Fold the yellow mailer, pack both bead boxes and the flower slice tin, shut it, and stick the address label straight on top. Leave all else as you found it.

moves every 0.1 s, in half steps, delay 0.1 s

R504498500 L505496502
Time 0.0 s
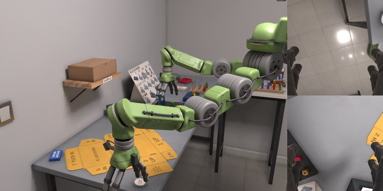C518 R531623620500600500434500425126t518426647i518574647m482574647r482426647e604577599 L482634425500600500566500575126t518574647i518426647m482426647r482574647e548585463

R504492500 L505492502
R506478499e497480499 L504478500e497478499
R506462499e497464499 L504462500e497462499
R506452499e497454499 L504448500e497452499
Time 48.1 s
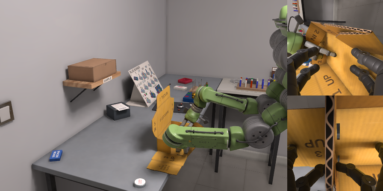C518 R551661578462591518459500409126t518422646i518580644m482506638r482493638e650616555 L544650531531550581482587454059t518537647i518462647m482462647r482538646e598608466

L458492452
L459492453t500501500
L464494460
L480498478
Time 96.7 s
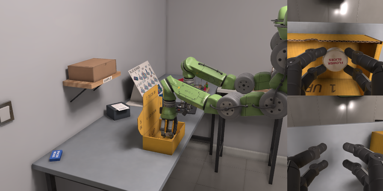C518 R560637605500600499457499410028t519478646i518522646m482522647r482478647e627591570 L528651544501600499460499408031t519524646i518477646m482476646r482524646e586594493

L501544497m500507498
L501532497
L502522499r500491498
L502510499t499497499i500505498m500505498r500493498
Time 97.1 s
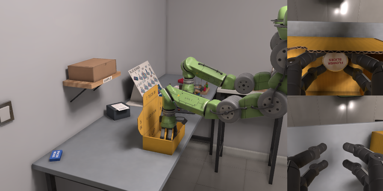C518 R560637605500600499457500410028t519478646i518522646m482522647r482478647e627591570 L527660543500600499460499408030t519524646i518477646m482476646r482524646e586596493

Lt499498500i500504499m500503499r500495499
hold
Lt500498500
Li500503499r500496499
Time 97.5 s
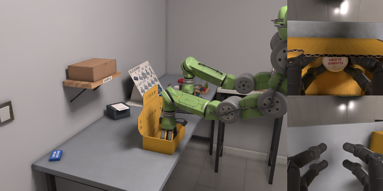C518 R560637605500600499457499410028t519478646i518522646m482522647r482478647e627591570 L527661544500600499460500408033t518525646i518476646m482475646r482525646e586596493

Lt500499500i500501500m500501500r500499500
Lt500501500i500499500m500499500r500501500
Lt500502500i500499500r500501500
Lt500502500i500498500m500498500r500502500
Lt500503500i500497500m500497500r500503500
Lt500506500i500493500m500494500r500507500
Lt500507500i500492500m500493500r500507500
hold
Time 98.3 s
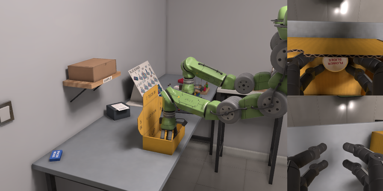C518 R560637605500600499457499410028t519478646i518522646m482522647r482478647e627591570 L527661544500600499460500408045t518531646i518470646m482470646r482531646e586596493

hold
hold
hold
R527498536500512500500 L501462497t500503501i500496501m500496501r500503501
R551498575500524500500 L501426497t500509501i500491501m500491501r500509501
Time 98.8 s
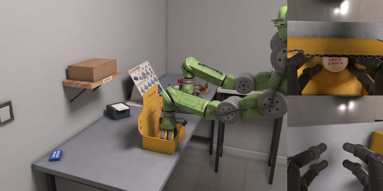C518 R561637606500600499456499410028t519478646i518522646m482522647r482478647e628591571 L528660543500600499460499408050t518533646i518467646m482467646r482533646e586596493

R563500591500528500500 L502412499t500514500i500486500m500486500r500514500
R561500586500526500500e515504530 L502416495500498500500t500517500i500483500m500483500r500517500
R537498553502518499500e506506521 L487424478502496504500t500518500i500481500m500481500r500518500
R512498516 L467438456503494510500t500514500i500485500m500485500r500515500
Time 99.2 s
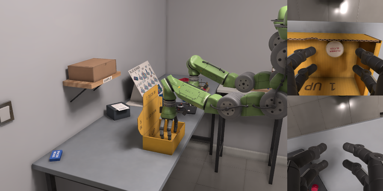C518 R573637625500600499440499420028t519478646i518522646m482522647r482478647e631591577 L527642543499600500461500408082t518550647i518451647m482451647r482549647e586589492

L451456433504492513500
Re497498499 L443472417508490516500e498520461
L442488410511490517500
L444500409511488517500
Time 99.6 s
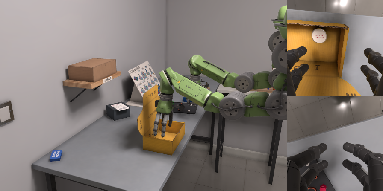C518 R573637625500600500439500421028t519478646i518522646m482522647r482478647e631591577 L516634528488599505467501406105t518561647i518440647m482440647r482560647e586593483

L446506409510486520500
L447510410511486522500
L443514412511486522500
L438516415511486522500
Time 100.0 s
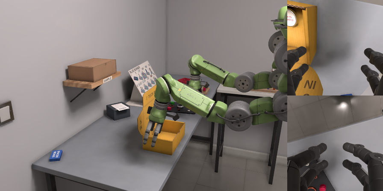C518 R573637625500600500439500421028t519478646i518522646m482522647r482478647e631591577 L503636509474596512475505403105t518561647i518440647m482440647r482561647e588599474

L433518419510486520500
L434518430508486516500
L457510459505490511500
L487502487
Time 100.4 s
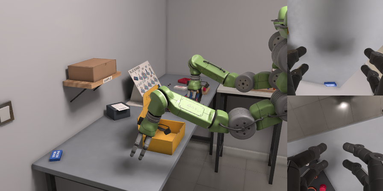C518 R573637625500600500439500421028t519478646i518522646m482522647r482478647e631591577 L488639493462591515484510402105t518561647i518440647m482440647r482561647e586601469

hold
hold
L503498501
hold
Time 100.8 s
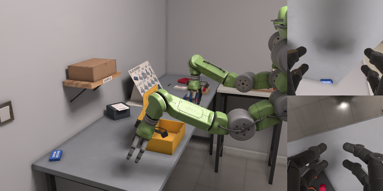C518 R573637625500600500439500421028t519478646i518522646m482522647r482478647e631591577 L488639493460590515485510402105t518561647i518440647m482440647r482561647e586601469

R502496499 L501500502
hold
R502498499
hold
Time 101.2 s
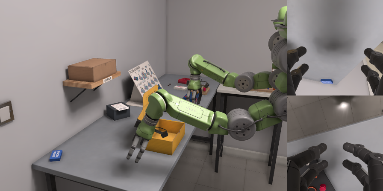C518 R573637625500600500439500421028t519478646i518522646m482522647r482478647e631591577 L488640493460590515485510402105t518561647i518440647m482440647r482561647e586601469

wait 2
L502498499 B504500500
B511500500
B519499500
B526499500
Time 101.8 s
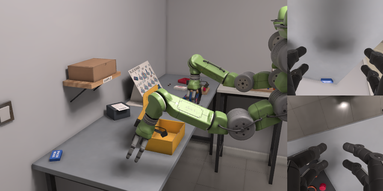C518 R571636626500600500439500421028t519478646i518522646m482522647r482478647e627591579 L486639494460590515485510402105t518561647i518440647m482440647r482561647e582601471

B533499500
B539499500
B544499500
B547499500
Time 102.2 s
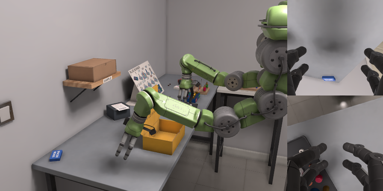C518 R557637633500600500439500421028t519478646i518522646m482522647r482478647e612591586 L471639501460590515485510402105t518561647i518440647m482440647r482561647e567601478

B551499500
B553499501
B553499501
B553499500
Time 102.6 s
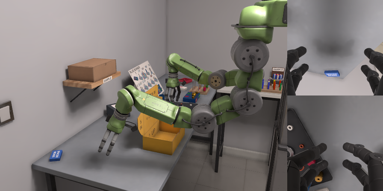C518 R537636642500600500439500421028t519478646i518522646m482522647r482478647e592591595 L451639510460590515485510402105t518561647i518440647m482440647r482561647e547601487

B552499500
B550499500
B546499500
B541499500
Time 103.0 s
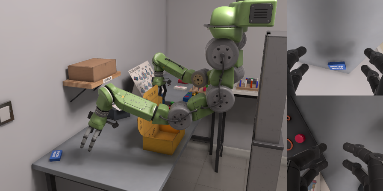C518 R516637651501600500439500421028t519478646i518522646m482522647r482478647e572591604 L431640519460591515485510402105t518561647i518440647m482440647r482561647e528601496

B535499500
B529499500
B522499500
B515499500
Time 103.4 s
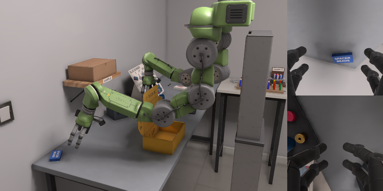C518 R503637657501600500439500421028t519478646i518522646m482522647r482478647e561591609 L417640525460591515485510402105t518561647i518440647m482440647r482561647e516601502

B507500500
hold
hold
hold
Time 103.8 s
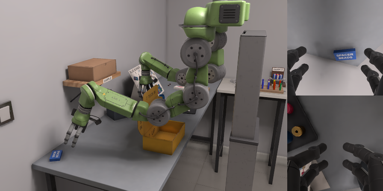C518 R501637658500600500439500421028t519478646i518522646m482522647r482478647e559591610 L415639527460590515485510402105t518561647i518440647m482440647r482561647e514601502

hold
hold
hold
hold
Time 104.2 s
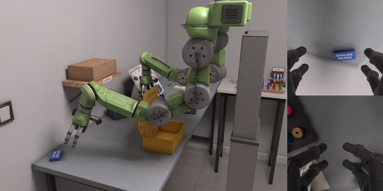C518 R501637658501600500439500421028t519478646i518522646m482522647r482478647e559591610 L415640526460590515485510402105t518561647i518440647m482440647r482561647e514601502

hold
hold
L462502490497482517500
L420508482492464533500
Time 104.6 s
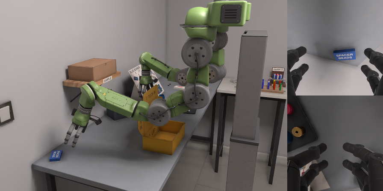C518 R501636658500600500439500421028t519478646i518522646m482522647r482478647e559591610 L414639526458590514487509401105t518561647i518440647m482440647r482561647e513602503

L414516489486458540500
L431518501484460539500
L465512506489476528500
L491502504
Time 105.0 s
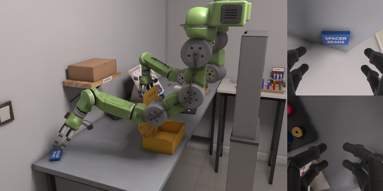C518 R500637658501600500439500421028t519478646i518522646m482522647r482478647e559591610 L397643524436576491514500401105t518561647i518440647m482440647r482561647e511604507

hold
hold
hold
hold
